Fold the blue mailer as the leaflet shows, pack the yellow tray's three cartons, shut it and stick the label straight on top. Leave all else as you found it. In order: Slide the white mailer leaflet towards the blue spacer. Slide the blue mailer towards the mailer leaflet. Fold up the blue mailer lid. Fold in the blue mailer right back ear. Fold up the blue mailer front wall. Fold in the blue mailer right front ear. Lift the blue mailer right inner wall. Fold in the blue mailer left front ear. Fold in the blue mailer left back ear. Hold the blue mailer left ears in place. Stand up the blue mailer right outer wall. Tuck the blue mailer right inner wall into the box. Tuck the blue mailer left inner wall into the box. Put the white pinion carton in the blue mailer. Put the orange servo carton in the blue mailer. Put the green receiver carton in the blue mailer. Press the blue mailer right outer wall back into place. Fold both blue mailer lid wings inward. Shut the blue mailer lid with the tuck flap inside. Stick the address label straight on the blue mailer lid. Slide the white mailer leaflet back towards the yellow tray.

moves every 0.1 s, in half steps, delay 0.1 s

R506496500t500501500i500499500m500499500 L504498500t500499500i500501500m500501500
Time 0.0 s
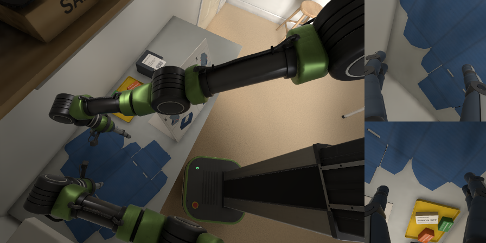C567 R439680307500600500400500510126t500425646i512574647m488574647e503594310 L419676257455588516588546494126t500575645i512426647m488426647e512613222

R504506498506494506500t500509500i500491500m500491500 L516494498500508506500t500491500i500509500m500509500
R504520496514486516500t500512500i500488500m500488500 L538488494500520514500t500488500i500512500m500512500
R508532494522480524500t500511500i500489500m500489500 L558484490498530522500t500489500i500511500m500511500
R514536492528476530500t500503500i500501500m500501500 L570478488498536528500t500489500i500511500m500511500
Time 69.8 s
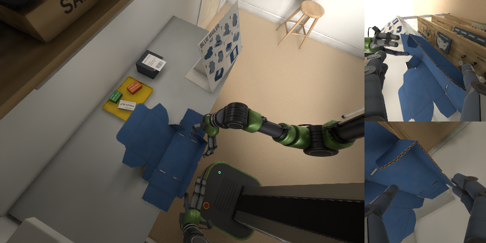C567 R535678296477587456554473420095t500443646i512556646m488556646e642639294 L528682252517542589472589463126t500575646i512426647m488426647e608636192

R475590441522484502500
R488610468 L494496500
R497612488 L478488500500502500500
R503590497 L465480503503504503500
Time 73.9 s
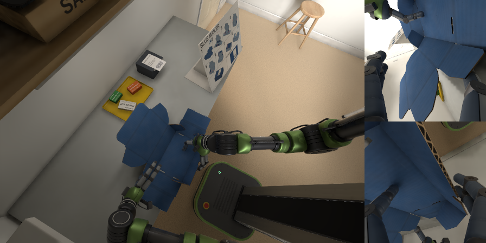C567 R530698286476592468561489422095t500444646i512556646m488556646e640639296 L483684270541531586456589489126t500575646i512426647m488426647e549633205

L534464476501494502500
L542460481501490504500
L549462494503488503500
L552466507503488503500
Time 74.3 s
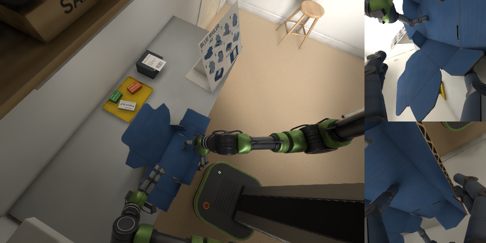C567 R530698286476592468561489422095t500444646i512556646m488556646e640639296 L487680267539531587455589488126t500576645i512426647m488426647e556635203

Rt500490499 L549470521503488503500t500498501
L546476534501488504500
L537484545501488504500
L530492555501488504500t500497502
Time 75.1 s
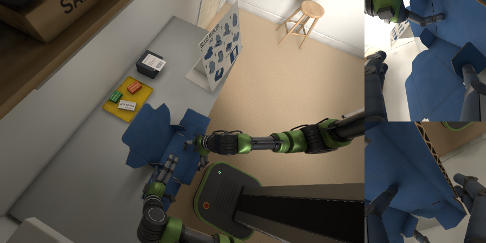C567 R530698286476592468561489422096t500443645i512556646m488556646e640639296 L498674277525531592453587483126t500576645i512426647m488426647e573639200

L496518538
L497506508500500500500
L499488466500508496500
L493480434500514494500
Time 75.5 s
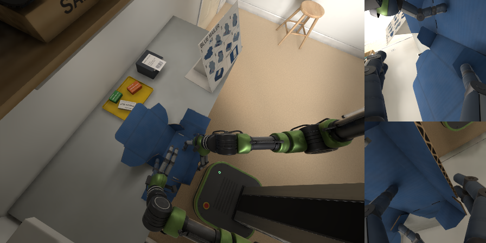C567 R530698286476592468561489422096t500443645i512556646m488556646e640639296 L498677283521531593453586482126t500573646i512426647m488426647e573639201

L481486413499518492500t500501500
L473496420498518494500t500502500
L477502447t500502499
hold
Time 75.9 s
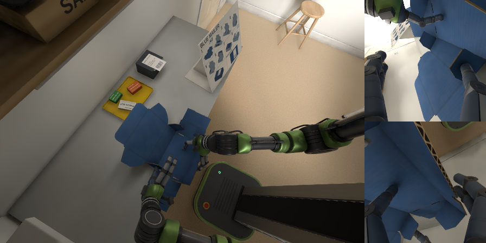C567 R530698286476592468561489422096t500443645i512556646m488556646e640639296 L496674271530531590454588485126t500574646i512426647m488426647e569638200

L494502491
hold
hold
hold
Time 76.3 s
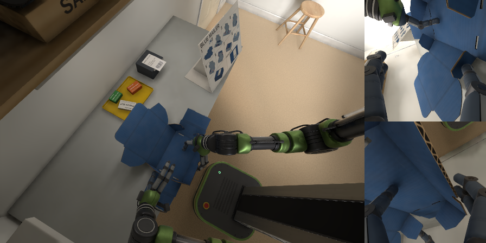C567 R530698286476592468561489422096t500443645i512556646m488556646e640639296 L495674269532531590454588486126t500575645i512426647m488426647e569638200

hold
hold
L496504506
hold
L496504506
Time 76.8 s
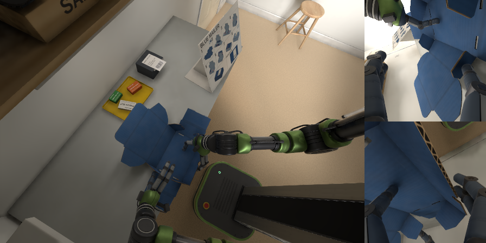C567 R530698286476592468561489422096t500443645i512556646m488556646e640639296 L495674269532531590454588486126t500575645i512426647m488426647e568638201

hold
hold
L497504503499500496500
L490508502497494486500
L482512498493488472500
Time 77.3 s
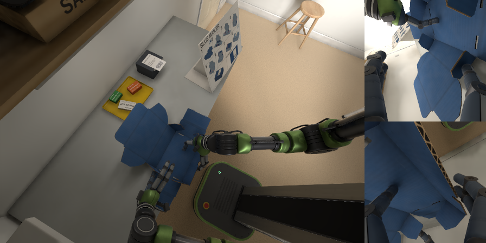C567 R530698286476592468561489422096t500443645i512556646m488556646e640639296 L495675269532531590455588486126t500575645i512426647m488426647e568638201

L475518497491482461500
L471520497489480457500
L471520498489478455500
L471520498489478455500
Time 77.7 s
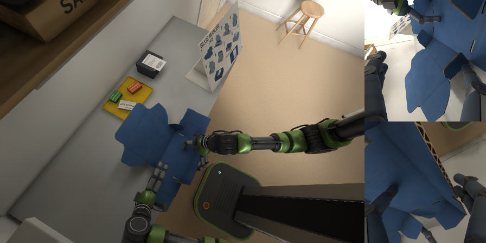C567 R530698286476592468561489422096t500443645i512556646m488556646e640639296 L491677268529528591477595478126t500575645i512426647m488426647e562637202

L475518497488478453500
L475516497488480453500
L480514497488480453500
L485512500489480455500
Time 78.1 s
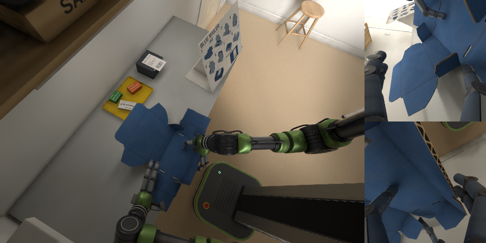C567 R530698286476592468561489422096t500443645i512556646m488556646e640639296 L488679268526527593501596472126t500575645i512426647m488426647e557635203

L489512500492480454500
L494510500496480452500
L498508501501480452500
L500504500501480452500
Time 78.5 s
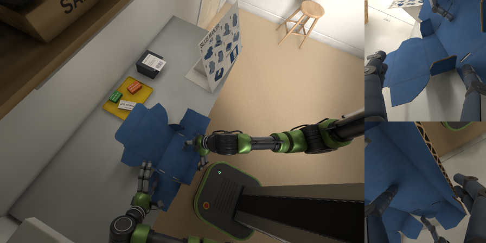C567 R530698286476592468561489422096t500443645i512556646m488556646e640639296 L486681267522524595531590470126t500575645i512426647m488426647e551633203

L504502500502482452500
L509500501502482452500
Rt500491499 L512500504504482451500
L514498503503480454500
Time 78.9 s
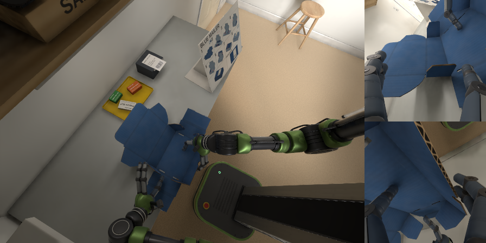C567 R530698286476592468561489422096t500443645i512556646m488556646e640639296 L487681267517517597555580476126t500575645i512426647m488426647e549633203

L515500505503480454500
L515498505503480454500
L513500506504482451500
L512500508504482451500
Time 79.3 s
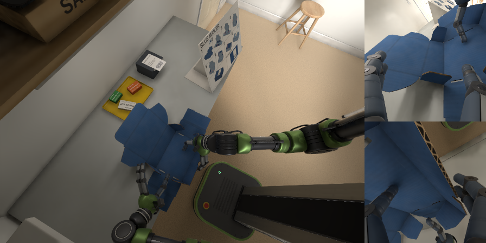C567 R530698286476592468561489422096t500443645i512556646m488556646e640639296 L489680268510512599576563484126t500575645i512426647m488426647e550633202

L509502512502482452500
L510502513500484451500
L508502514500484451500
L507502517500484451500
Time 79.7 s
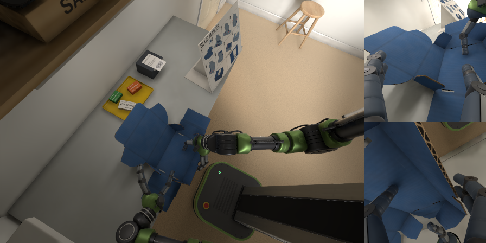C567 R530698286476592468561489422096t500443645i512556646m488556646e640639296 L491680269504510599591542493126t500575645i512426647m488426647e550633202

L505504517500484451500
L504504520500484451500
L504504520497486449500
L504504522498486451500
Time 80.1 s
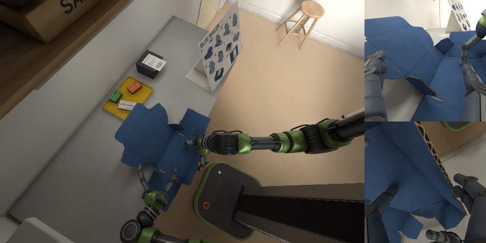C567 R530698286476592468561489422096t500443645i512556646m488556646e640639296 L492681272498510600599516501126t500575645i512426647m488426647e551633203

L506506526499486453500
Rt500490499 L508508531499486460500
L515512544500490472500
L522516551
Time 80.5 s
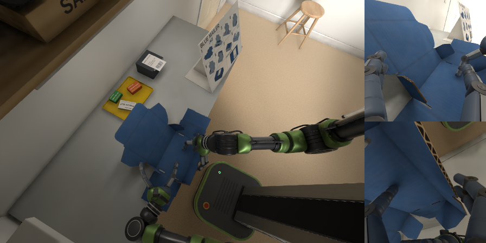C567 R530698286476592468561489422096t500443646i512556646m488556646e640639296 L493681276493512599599494508126t500575645i512426647m488426647e552634204

L525520542503498497500
L522522524
L521516505504500505500
R503522503492500490500 L522508496503500507500
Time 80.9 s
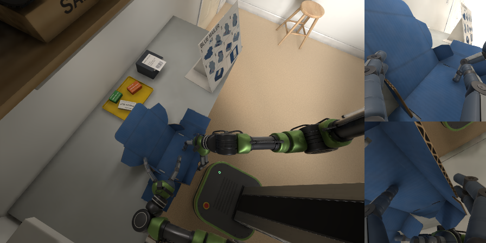C567 R530698286476592468561489422096t500443646i512556646m488556646e640639296 L496684281492510599599492509126t500575645i512426647m488426647e553634205

R500518504489508487500 L524502490503500507500
R494514507487518484500 L526500490503500507500
R491514506486526482500 L525500488502500506500
R491514504486528482500 L525502488502500506500m500502500
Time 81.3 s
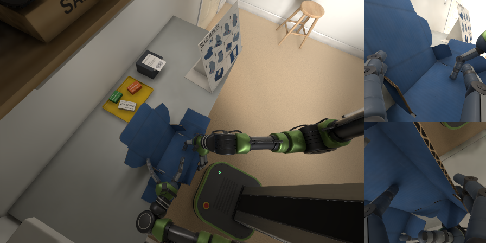C567 R529698286476591467556485418094t500444646i512556646m488556646e638639296 L500684279492508599600497508126t500575645i512426647m488425646e558636203

R493514503486528482500 L525504488502500506500
R494514502486526482500 L528506489505500507500
R497516503488520485500t500488498 L528508489506500509500m500502501
Rt500487498 L526510490506500510500
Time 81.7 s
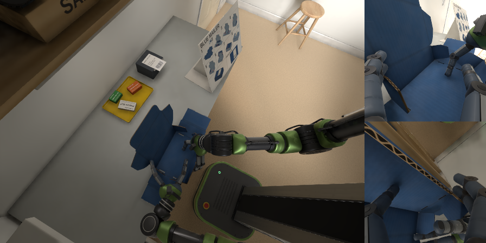C567 R527697286477591467544480412094t500445646i512556646m488556646e634639295 L504684277492506599600501508126t500575645i512426647m488426646e563637202

R504520505492508490500 L520512492505500513500
R508514503 L513514495506500515500
R523484499495496493500t500486497 L506512500505500513500
R537446496496492495500m500500501
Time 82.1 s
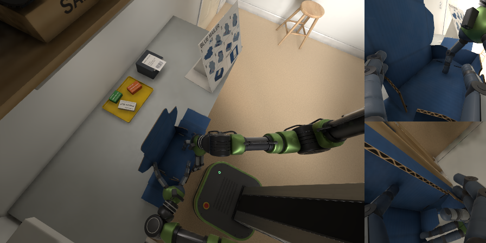C567 R527697286477592467542479411096t500443646i512556646m488556646e633639295 L507685276491502600599508508126t500575645i512426647m488426646e565637201

R538406492
R527380492496498500500t500504501
R518406491497502499500t500510502 Lt500501500
R509444494t500510502m500500499
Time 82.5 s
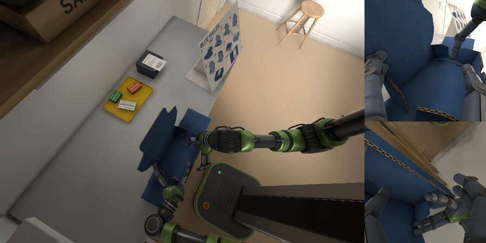C567 R532682285479591465544477413103t500436645i512556646m488556647e637639296 L506686276491502600599510508126t500575645i512426647m488426646e565637201

Rt500507501
hold
Lm500501501
R502498499
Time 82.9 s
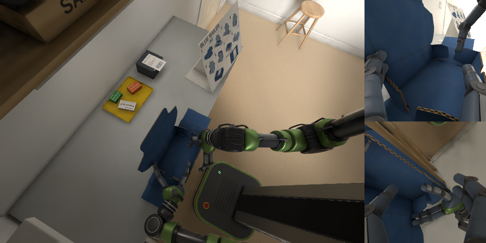C567 R533679284479591465543476413096t500442646i512556646m488556646e636639296 L506686276491502600599510508126t500576645i512426647m488426647e565637201

R506496504497502499500t500504500i500495500m500495500 Lt500495500i500504499
R518486525493512494500t500512500i500487500m500487500 Lt500487500i500512500
R533472551487522488500t500512500m500487500 Lm500500499
R546462572480532482500t500512500i500488500m500487500 L502506499t500489500i500511500
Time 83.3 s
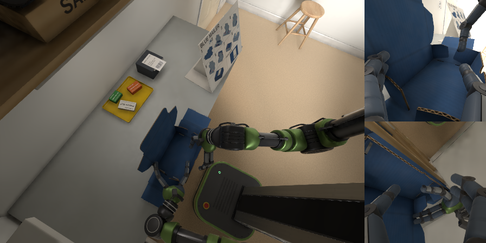C567 R534678286480591464540474412082t500449646i512548646m488549646e637639296 L506686276491502600599510508120t500567646i512434647m488426647e565637201

R551456581477536481500t500502500i500498500m500498500 L502506499504498500500t500489500i500510500
R554458582477538479500t500511499i500491500m500491500 Lt500489499i500510499
R554460582477540479500t500501500i500499500m500499500 L500506500t500489499i500510499
R552468578477540479500t500511499i500491500m500491500 L499506498503498501500t500489500i500511500
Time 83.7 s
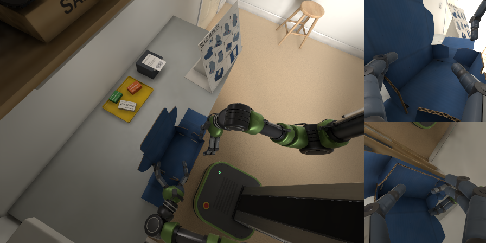C567 R542671300481588456517459410061t500460645i512539646m488539646e637639295 L506686276491502600599510509098t500552645i512448647m488427646e565637201

R552474576477538479500t500501500i500499500m500499500 L499506498503496501500t500487500i500512500
R549488571475536480500 Lt500487500i500512500m500499500
R548498567471532481500t500497500 L501506497t500488500i500512500
R546512561466526483500 L499506498504496500500t500488500i500512500
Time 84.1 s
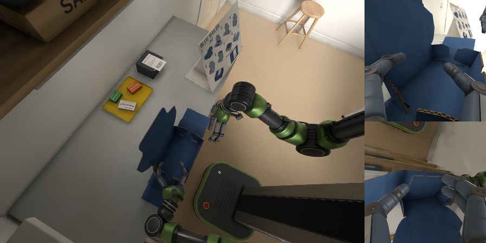C567 R550668311480583448494446416058t500462645i512537646m488537646e636639294 L505686276490502599599510510076t500538645i512461647m488427647e565637201

R544524558460520486500 Lt500489500i500512500
R542538552455516490500 L499508498503496501500t500497499i500502499m500503501
R540548547453514490500 L499508498503496501500t500498499i500500499m500505501
R538556543454516492500 L499508498502494499500t500495499i500503499m500510501
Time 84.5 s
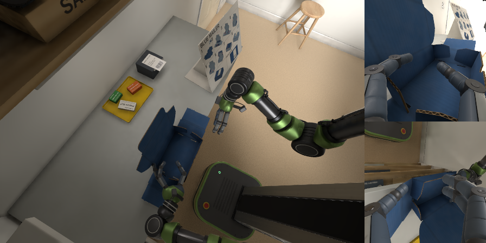C567 R556672318480573435483432429060t500461645i512537646m488537646e634639295 L505686276488502599599510512063t500529645i512470646m488429647e565637201

R538560541453516490500 Lt500495500m500508501
R539564538454516492500 L501508497504496499500t500496500
R536564537454516492500 L499508498504496499500t500497500i500503500m500506501
R532564537454516492500 L499508498504496499500t500496499i500504500m500507501
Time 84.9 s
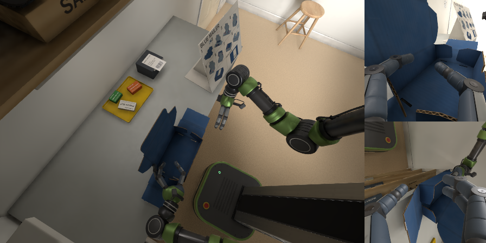C567 R562682325476553418474415453060t500461645i512537646m488537646e629639299 L504686276485502599598510514054t500525645i512473646m488434647e566638201

R527562535454514492500 L499508498504496499500t500495499i500504500m500508501
R521558531453514490500 L499508498504496499500t500494499i500505500m500508501
R514552529456516492500 L497508499502494499500t500494499i500505500m500508501
R508546525460522490500 L497508499t500495499i500506499m500509501
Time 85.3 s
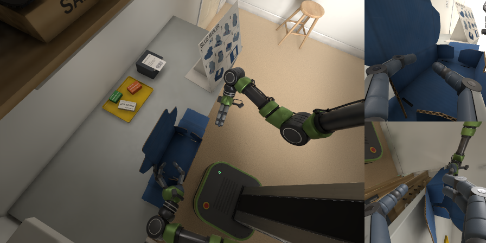C567 R565691330471531410467408478060t500461645i512537646m488537646e624638308 L504686276483502599598511517043t500519644i512478646m488440648e567638201

R500542522463526489500 L497508499502494499500t500496499i500506499m500509501
R494538517469532486500 L497508497504494499500t500496499m500510500
R487534516471536486500 L497508497503494497500
R481530512475540486500 L497508497503494497500t500497499i500503499m500509500
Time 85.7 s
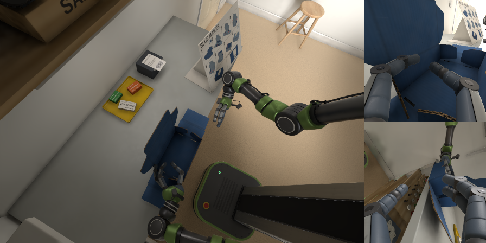C567 R565696333460518410461408499060t500461645i512537646m488537646e621637314 L503686276480502598597511519033t500515643i512483645m488446648e568638200

R472526511475540486500 L497510497501494497500t500497498i500503499m500509500
R467522509475540486500 L497510497501494497500t500497498i500503499m500509500
R462518507474540484500 L497510497501494497500t500497498i500503499m500509500
R459518505474540484500 L495510498503494497500t500497499m500508500
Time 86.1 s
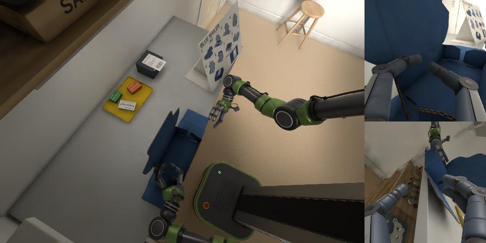C567 R560700335441508420456413523060t500461645i512537646m488537646e620635319 L502686275477502597597511523025t500512641i512486644m488454648e570638200

R457516504474542484500 L495510498503494497500t500497499i500502499m500508500
R457516504474542484500 Lt500497499i500502499m500507499
R456510502477538485500 Lm500506499
R460486492488526492500 Lt500502501i500498501m500502500
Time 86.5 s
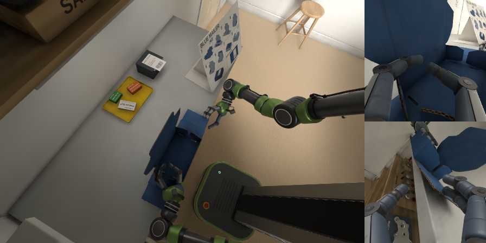C567 R552703336425504434457421544060t500461645i512537646m488537646e619635320 L501686275474502596596511526018t500509640i512489643m488459647e570638200

R465458477502510499500 Lt500506503i500495502m500498500
R470436467513498506500 Lt500509503i500493502m500495500
R474428461519492510500 Lt500509503i500493502m500494500
R473438463526492516500
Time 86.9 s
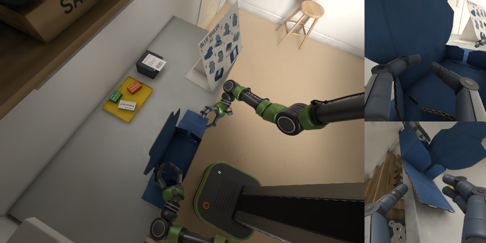C567 R548697333423505437458421544060t500461645i512537646m488537646e622637314 L501686275474502596596511526029t500515642i512484644m488456647e570638200

R475450469531492520500 Lt500499500i500499500m500501500
R474466474536492525500 Lt500488496i500510497m500510500
R473474476538492526500 Lt500473489i500522493m500518499
R472480477539492528500 Lt500485493i500512495
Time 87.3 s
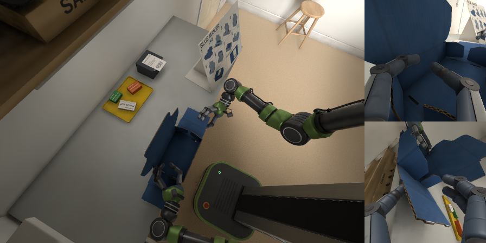C567 R543689328425509434466409526060t500460645i512537646m488537646e627639304 L501686275474502596596511526018t500508640i512489643m488457647e570638200

R469482476539492528500t500501501 Lt500497498i500502499m500510500
R467484472537492528500 Lt500511504i500493502m500503500
R464484469538492530500 Lt500514506i500490503m500498500
R463486465538492530500 Lt500513505i500490503m500496500
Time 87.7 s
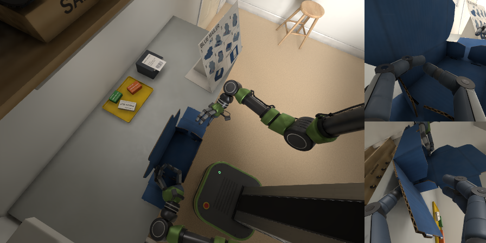C567 R539687325427511433478403508060t500460646i512537646m488537646e629639301 L501686275474502596596511526014t500507639i512490642m488462646e570638200

R464486463537492528500 Lt500510504i500491503m500495501
R468486463538492515500 Lt500507502i500493502m500495500
R473484463539494502500t500502500 Lt500502501i500497501m500499500
R477484468541498490500 Lt500495498i500504499m500507500
